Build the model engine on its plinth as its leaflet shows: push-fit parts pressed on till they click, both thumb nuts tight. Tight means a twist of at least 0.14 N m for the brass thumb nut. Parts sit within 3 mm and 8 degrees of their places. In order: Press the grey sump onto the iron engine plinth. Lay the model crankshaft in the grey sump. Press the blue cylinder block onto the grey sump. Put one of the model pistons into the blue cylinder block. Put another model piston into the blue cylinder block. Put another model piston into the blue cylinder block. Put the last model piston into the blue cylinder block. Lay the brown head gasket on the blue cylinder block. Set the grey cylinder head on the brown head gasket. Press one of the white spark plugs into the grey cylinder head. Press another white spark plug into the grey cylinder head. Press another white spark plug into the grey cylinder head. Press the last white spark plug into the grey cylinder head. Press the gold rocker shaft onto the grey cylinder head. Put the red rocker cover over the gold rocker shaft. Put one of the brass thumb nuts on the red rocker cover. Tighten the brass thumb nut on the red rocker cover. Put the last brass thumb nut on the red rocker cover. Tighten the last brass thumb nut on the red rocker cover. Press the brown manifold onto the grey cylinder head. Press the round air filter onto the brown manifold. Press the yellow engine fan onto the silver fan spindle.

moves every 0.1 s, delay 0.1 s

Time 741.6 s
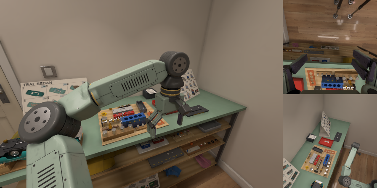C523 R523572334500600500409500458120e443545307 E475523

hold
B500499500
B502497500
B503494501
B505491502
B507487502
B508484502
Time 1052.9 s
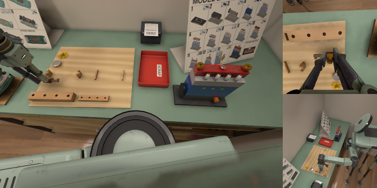C561 R393593320499600500400499509019e415538233 E492561

hold
R513495503500502500500e500500501
R528490506500505500500
R541488509500515500500e499500504
R547487510500525499500e496505507
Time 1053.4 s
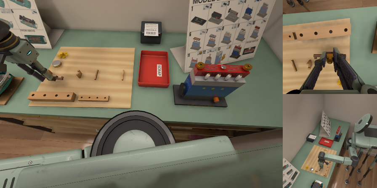C561 R401590322499600500401499515019e415537233 E492561

R551487511500530499500
R551487510499530499500
R553487509499530499500
R553487508500531499500
R553488508500531499500
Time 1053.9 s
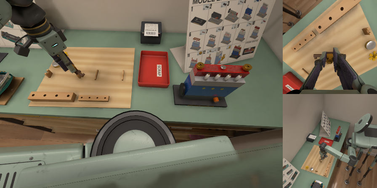C561 R426584327499600500421499561019e414536239 E492561

R551488507500530499500e498500525
R552487506500530500500e499500528
R552488506500530499500
R553488505500530499500e501502538
R554487504500530499500e502503542
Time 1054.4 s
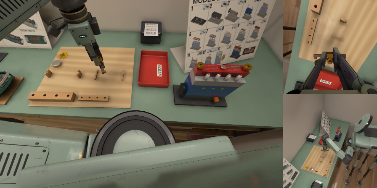C561 R458576331499600501474499596019e414535253 E492561

R552488503500530500500e506499541
R552488502499530499500
R552488502499529499500
R553487501500530499500
R553488499500530499500
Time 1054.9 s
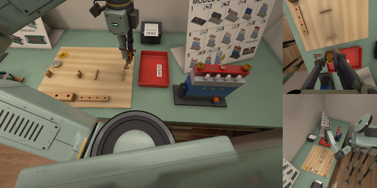C561 R484570333500600500525500597019e419533276 E492561

R552488499500530499500e524495543
R553488498500530499500e529495544
R552489496500529500500e531493540
R553488495501530499500e535493539
R553488494500531499500e539493537
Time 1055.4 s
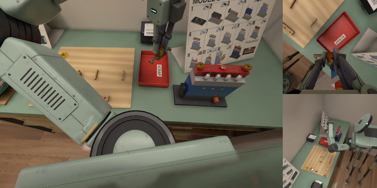C561 R516562331500600500577500564019e434529299 E492561

R553489493500531499500e542494534
R552489491500530499500e544495531
R552489489500530499500e547495528
R550490488500527499500e547495523
R548492486501520499500e547495518
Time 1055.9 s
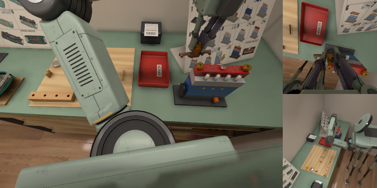C561 R545556326500600499599500511019e457525317 E492561

R544494486501511499500e546503519
R532501489500504499500e533507516
R517510494e516505508
R506516497500500500500e503506504
R502518499
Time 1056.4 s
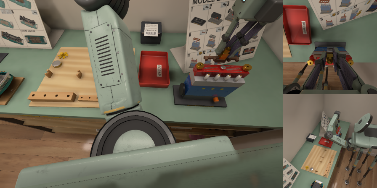C561 R562556321500600500600500496019e477526326 E492561

R500515500
R500510500
R500505500
R500503500
R499502500
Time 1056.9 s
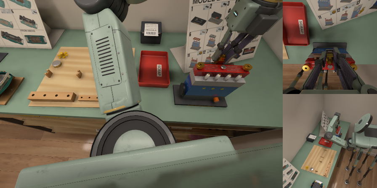C561 R563563321500600500600500496019e477528327 E492561

hold
R500500500
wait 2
R500501501
R501502501
R501504501
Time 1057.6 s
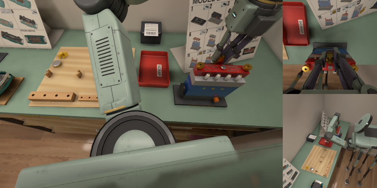C561 R563564321500600500600500496019e476528327 E492561

R500505500
R500505500
R500504500
R500505499
R500507499
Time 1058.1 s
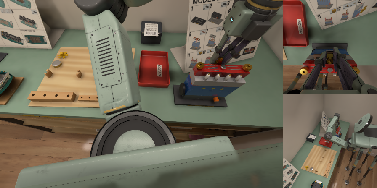C561 R563566321500600500600500496019e476529328 E492561

hold
R500503500
R500503500500500500500
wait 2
R500506500
R500509500
R500513500
R500515500
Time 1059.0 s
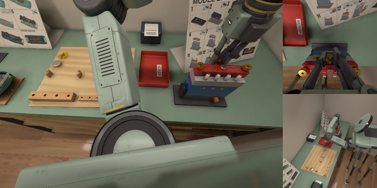C561 R563568321501600500600499496019e476530328 E492561

R500515500
R500514500
R500509500
R500503500
R500500500
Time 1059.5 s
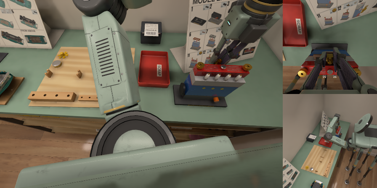C561 R563568321501600500600499496019e475530328 E492561

R500497500
R500496500
hold
hold
R500498500
R500500500500501500513
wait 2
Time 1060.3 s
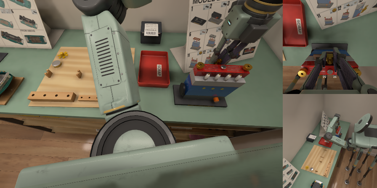C561 R563568321501600500600499496020e475530328 E492561

hold
hold
hold
R500487500e503497499
R499474500500500500524e504492497
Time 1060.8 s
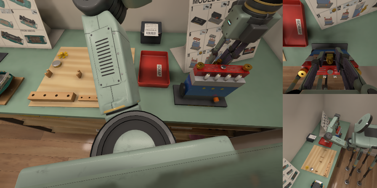C561 R563567321501600500600499495032e475530328 E492561

R493473501
R485479503500499500500
R471487507500494500500
R458494509500489501500
R450499510500486501500e455509486
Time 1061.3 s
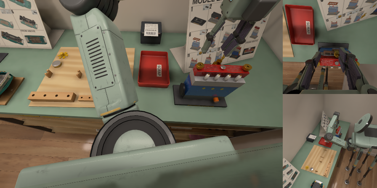C561 R553556323501600501600499502056e471527325 E492561

R448502511500485500500
R447505512499484500500
R447506511499484501500
R447507510500484501500e459514476
R448508510500484501500e460508468
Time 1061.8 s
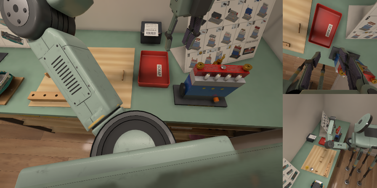C561 R525558329501600501595499530056e445532314 E492561

R449509511500484501500e462501460
R448509510500484501500e465503459
R447510510500484501500e470500456
R448511510500484501500e474501458
R449510510500484500500
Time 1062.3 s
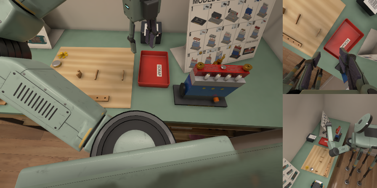C561 R496563334500600501582499558056e425535293 E492561

R449511510500484500500e482504464
R449512510500484501500e487497462
R448511510500484501500e489501467
R450511510500484500500e490508476
R448513511500483501500e490511479
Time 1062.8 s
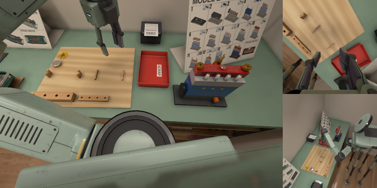C561 R468569340501600500560499580056e416538274 E492561

R448513510500484501500
R449513510501485501500e496501480
R449514510501484501500e499493479
R449514509500484501500e499496486
R450513510500484501500
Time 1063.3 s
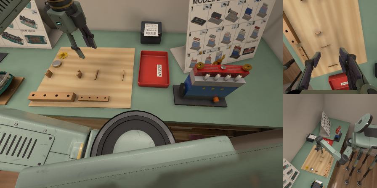C561 R439576345500600500533500594056e413540262 E492561

R449515510501484500500
R449515510501484501500
R449515510500484501500
R452515511500484501500
R452516510501484501500
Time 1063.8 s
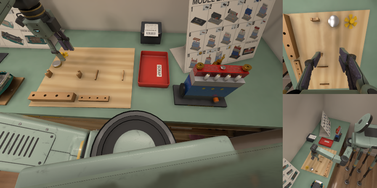C561 R411585349501600500503500600056e411544261 E492561

R452517510501484501500
R457516509500486501500
R467515508500489501500
R480511506501493501500
R491507504501496501500
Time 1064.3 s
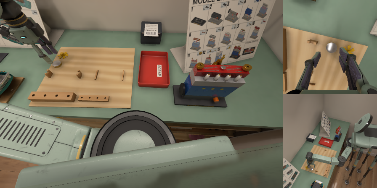C561 R388593353500600500478500597056e411548267 E492561

R498505502
hold
hold
hold
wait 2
R501500501
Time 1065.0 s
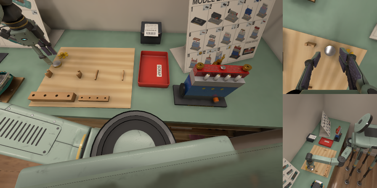C561 R387595354500600501476499597056e410549268 E492561

hold
hold
hold
R501511501
R501522501
R501523501
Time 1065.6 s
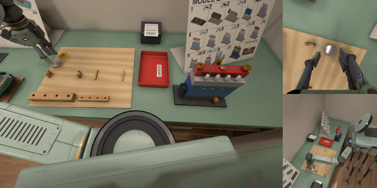C561 R387597354500600501476499597056e410550268 E492561

R500515500
R500508500
hold
hold
R500500500500500500460
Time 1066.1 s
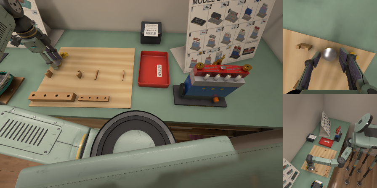C561 R388604355500600501476499597056e409553267 E492561

R500500500500500500460
R500500500500500500460
R500500500500500500460
R500500500500500500460
R500500500500500500490
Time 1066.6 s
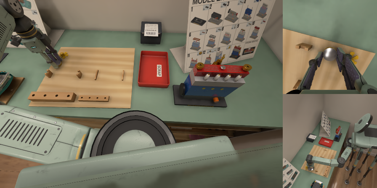C561 R388604355500600501476499597041e409553267 E492561

R500500500500500500490
R500500500500500500490
R500498500
R500492500
R500485500
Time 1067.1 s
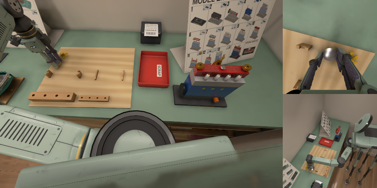C561 R388603355500600501476499597040e409553267 E492561

R500484500
R501486500
R501492500
hold
hold
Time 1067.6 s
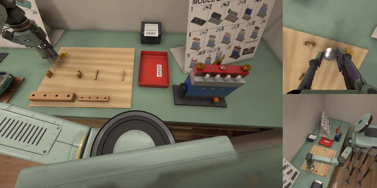C561 R388597355500600501476499597040e410550268 E492561

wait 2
R512495500
R527490499e500497495
R539486498
R546485497499501500500
R549484496499505499500
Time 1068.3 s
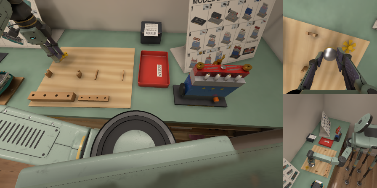C561 R398593354499600501476499597040e410548266 E492561

R550485496500510499500
R551485495500514499500
R552485494499517499500
R550486494499518499500
R550486494500518499500
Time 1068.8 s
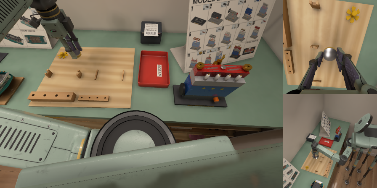C561 R426585352499600501496499600040e412542264 E492561

R551486493500518499500
R551486493499518499500e504495513
R551486493499518499500e505496516
R551487492499519499500
R551487491500518499500
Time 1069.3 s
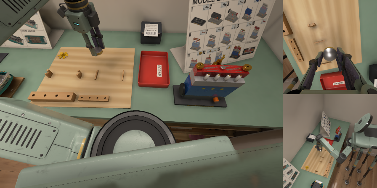C561 R454577348499600501529500596040e415538270 E492561

R551486491500518499500
R549487490500518500500
R550488490499518500500
R551487489499518499500
R550488489500518499500e516493527
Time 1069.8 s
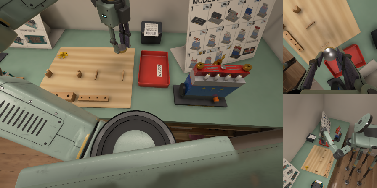C561 R481570343499600501560500580040e421532280 E492561

R550488488500518499500
R551488487500518499500
R550488487500518500500e525491530
R549489487500518500500e527502539
R550489486499518499500e530503539
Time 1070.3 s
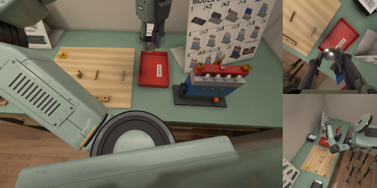C561 R509564336499600501583500555040e432527296 E492561

R550490486499518499500e534495531
R549490485500518499500e536489524
R550490484500518499500e540496529
R549491483500518499500e544503533
R548492483500518500500e545500526
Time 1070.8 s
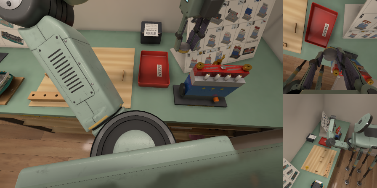C561 R536558328500600500597500523040e452525314 E492561

R547493482500517500500e545494517
R543495483500514499500e542499516
R533498487500509499500e535507517
R521502491e523507511
R510505495
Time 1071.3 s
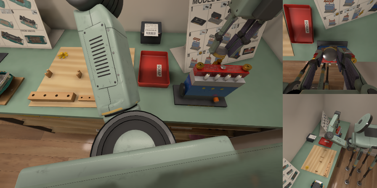C561 R560555319500600500600500496040e475525325 E492561

R502506499
R500506501
R500504500
hold
hold
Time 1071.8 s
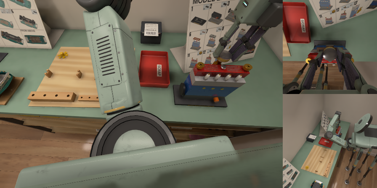C561 R563557318500600500600500496040e478526327 E492561

hold
R500501500
hold
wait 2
R500500501
R500501501501500500500
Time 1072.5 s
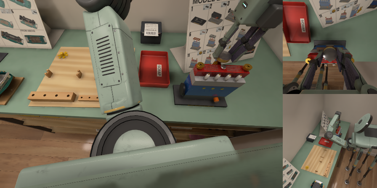C561 R563558318500600500600500496040e478526327 E492561

R500503500
R500505500
R500506500
R500505500
hold
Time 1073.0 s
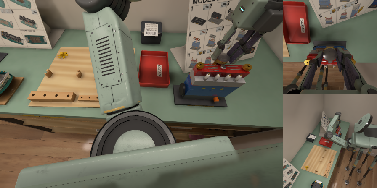C561 R563560318500600501600500496040e477527327 E492561

hold
R500505501
R500507500
R500510500
R500512501
hold
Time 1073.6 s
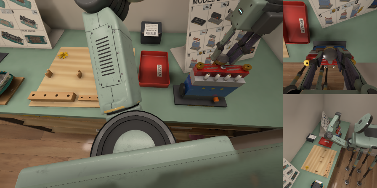C561 R563560318501600501600499496040e477527327 E492561

hold
R500507501
R500503501
R500500501
R500497500
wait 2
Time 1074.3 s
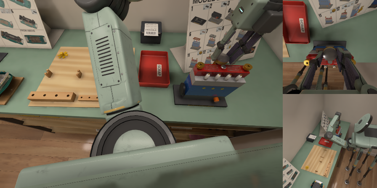C561 R563560318501600500600499496040e477527327 E492561

R500498501
R500499501500500500514
hold
R500500500
hold
hold
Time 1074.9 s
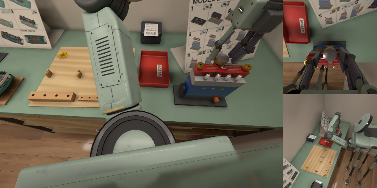C561 R563560318501600500600499496054e477527327 E492561

hold
R498488501500500500492
R495477502
R484479508e491499497
R470488515
R459498520
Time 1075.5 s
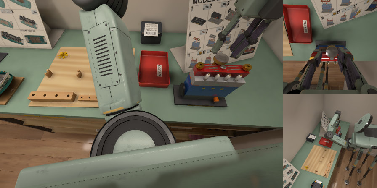C561 R559553320501600501600499496046e475525326 E492561

R454506522
R452512523e457515489
R453514522e457511483
R453515521e457507477
R453516521e460507475
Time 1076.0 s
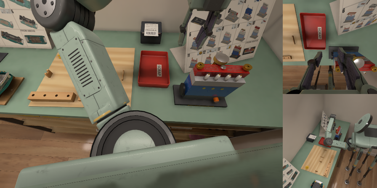C561 R535556332501600500600499496046e453533320 E492561

R452517521e462506472
R452517521e465507472
R453517520e470504471
R452517520e473504471
R452516519e476509475
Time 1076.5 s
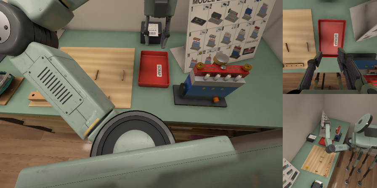C561 R508566343501600500600499496046e433537305 E492561

R452517519e479504473
R452517519e482505475
R452516518500499501500
R458514516499495503500
R463512514498490506500
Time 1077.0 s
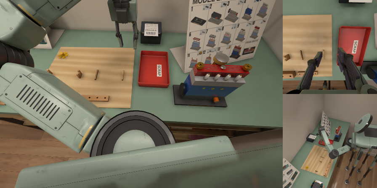C561 R482575353501600500600499496046e422542292 E492561

R471509510497486508500
R476507508497484509500
R478506507498483509500
R478506507498483509500
R478506507498483509500
